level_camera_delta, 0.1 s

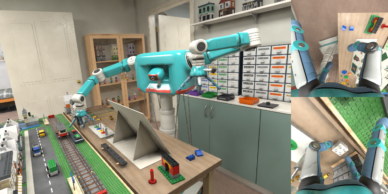R -538 477 1336, -4 100 8, -60 -9 79, 46, tips 0 -30 123, 95 0 110, 0 29 123, -91 0 113. L 251 186 875, 0 100 -1, -19 -1 -98, 54, tips 0 33 114, 96 0 108, 0 -34 114, -96 0 109. Base. Camera 1269, -2 22 98, 100 8 0

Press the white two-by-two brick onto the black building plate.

R499511500500500500500t500500500i502500498m500500499r496500496 L500500500500500500501t500500500i500500500m500500500r500500501 B500500500
